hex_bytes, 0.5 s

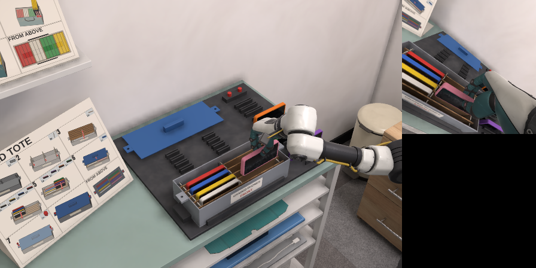R 167 947 987, -4 100 6, -57 -7 82, 6, tips 16 37 123, 25 57 125, 7 58 125, -10 41 58, -20 38 54. Base. Camera 1106, -1 67 75, 100 1 0

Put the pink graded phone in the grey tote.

7F37D1A267EF801829FFF800800800800800800800800800800800800800800800800800800
